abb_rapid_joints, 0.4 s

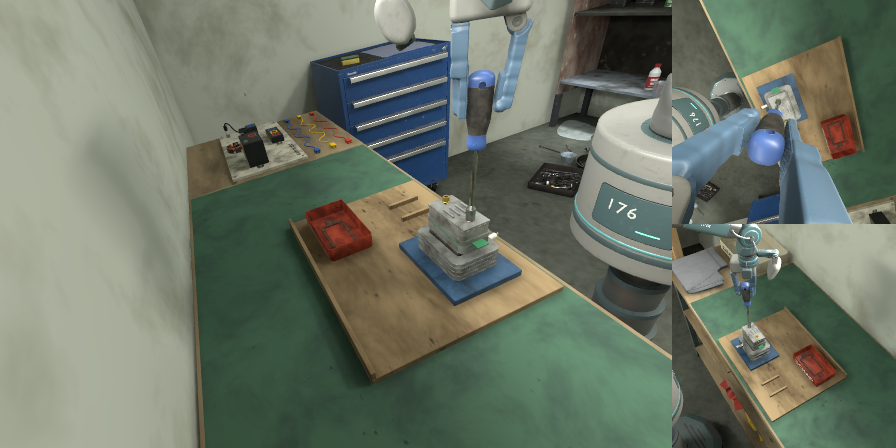R joints 11 15 103 0 62 122, 517 -96 1159, 0 1 -100, 72 -69 -1, 31. Torso joints 243. Base. Camera 863 238 1317, -29 -77 -57, -87 46 -16
MoveAbsJ [11.3,15.3,102.9,0.4,61.9,122.1], vmax, fine, tool0;
g_MoveTo 31.2;
Set_torso [243.3];
Set_base [0.0,0.0,0.0];

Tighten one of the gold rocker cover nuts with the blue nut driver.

MoveAbsJ [11.3,15.4,102.8,0.1,62.2,131.2], vmax, fine, tool0;
g_MoveTo 17.5;
